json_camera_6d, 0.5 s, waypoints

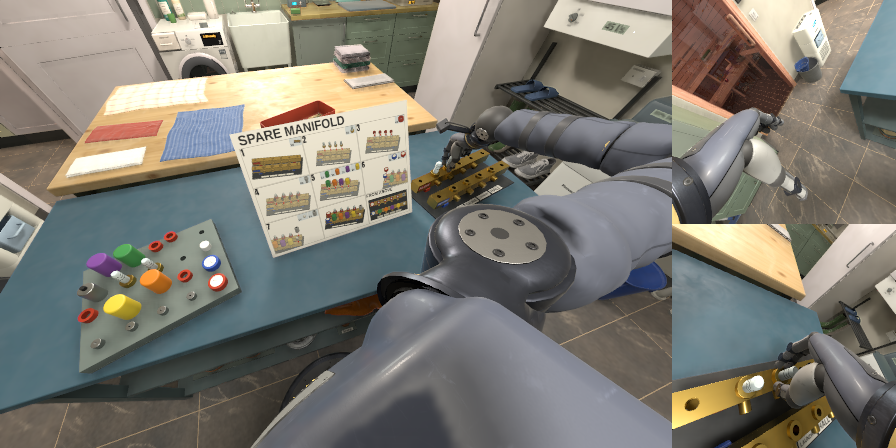R 362 -192 725, 0 60 80, 19 -78 59, 19, tips 12 28 123, 24 60 125, 6 65 126, -11 43 56, -22 42 51. L -568 411 46, 0 61 79, 96 22 -16, 96, tips 15 12 123, 21 -106 124, 4 -106 125, -13 -107 122, -28 -104 102. Base. Head -45 52. Camera 525, 0 -61 -79
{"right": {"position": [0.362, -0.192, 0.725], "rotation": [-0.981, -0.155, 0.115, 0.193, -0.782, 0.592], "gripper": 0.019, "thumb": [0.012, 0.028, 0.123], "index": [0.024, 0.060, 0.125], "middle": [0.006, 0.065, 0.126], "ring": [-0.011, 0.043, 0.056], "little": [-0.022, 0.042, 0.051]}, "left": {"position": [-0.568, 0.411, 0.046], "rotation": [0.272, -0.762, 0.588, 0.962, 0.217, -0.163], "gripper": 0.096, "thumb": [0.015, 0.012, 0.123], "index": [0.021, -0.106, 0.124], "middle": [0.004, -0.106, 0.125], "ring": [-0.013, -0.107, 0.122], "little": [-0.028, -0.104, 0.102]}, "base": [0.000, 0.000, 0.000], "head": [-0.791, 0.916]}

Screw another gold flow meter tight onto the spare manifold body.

{"right": {"position": [0.366, -0.191, 0.724], "rotation": [-0.963, -0.215, 0.163, 0.270, -0.763, 0.588], "gripper": 0.027, "thumb": [0.012, 0.024, 0.123], "index": [0.025, 0.064, 0.125], "middle": [0.006, 0.069, 0.126], "ring": [-0.011, 0.043, 0.055], "little": [-0.022, 0.042, 0.051]}, "left": {"position": [-0.567, 0.411, 0.045], "rotation": [0.272, -0.762, 0.587, 0.962, 0.217, -0.163], "gripper": 0.096, "thumb": [0.015, 0.012, 0.123], "index": [0.021, -0.106, 0.124], "middle": [0.004, -0.106, 0.125], "ring": [-0.012, -0.107, 0.122], "little": [-0.028, -0.104, 0.102]}, "base": [0.000, 0.000, 0.000], "head": [-0.791, 0.916]}
